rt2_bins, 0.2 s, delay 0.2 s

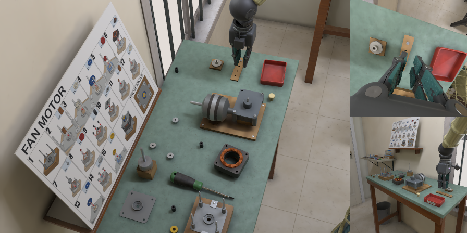R 721 -307 69, 0 0 -100, -100 0 0, 18. Camera 446 786 1278, 27 -53 -80, -93 -34 -9

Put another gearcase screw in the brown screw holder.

0 105 163 143 129 129 129 214
